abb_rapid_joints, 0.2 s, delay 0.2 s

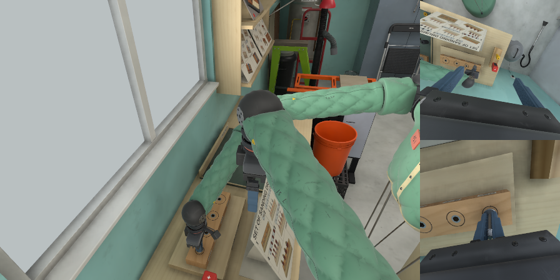R joints 84 -2 -115 63 -84 65 -114, 838 218 96, 0 1 -100, 1 100 1, 9. L joints 105 64 -83 121 106 -104 60, 619 318 584, 0 0 -100, 0 100 0, 110. Torso joints 861. Base. Camera 581 770 1058, 25 -77 -59, -96 -26 -6
T_ROB_R: MoveAbsJ [84.0,-2.2,-114.8,63.3,-84.4,64.6,-113.8], vmax, fine, tool0;
T_ROB_R: g_MoveTo 9.2;
T_ROB_L: MoveAbsJ [105.2,63.5,-82.6,121.2,106.5,-104.2,60.1], vmax, fine, tool0;
T_ROB_L: g_MoveTo 110.0;
Set_torso [860.8];
Set_base [0.0,0.0,0.0];

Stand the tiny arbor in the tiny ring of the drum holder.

T_ROB_R: MoveAbsJ [83.6,-2.3,-115.0,63.1,-84.7,64.3,-113.7], vmax, fine, tool0;
T_ROB_R: g_MoveTo 0.0;
Set_base [0.0,0.1,0.0];
